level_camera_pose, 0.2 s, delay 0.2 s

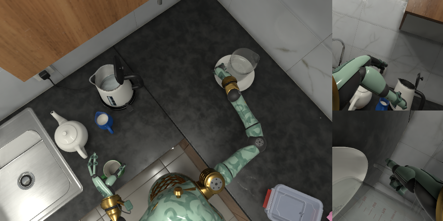R 279 1090 489, 47 41 79, -87 5 49, 0, tips 55 80 67, 19 38 52, 4 39 47. L -186 845 37, 25 32 92, 90 26 -34, 81, tips 13 10 103, 18 -89 104, 3 -89 105. Camera 1191, 0 97 24, 100 0 0
R570772372547541579413505549000t500500500i500500500m500500500 L453711259525532592590526466081t500500500i500500500m500500500

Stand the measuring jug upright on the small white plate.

R569773373546541578413505549000t499500501i500501495m500503497 L453712259
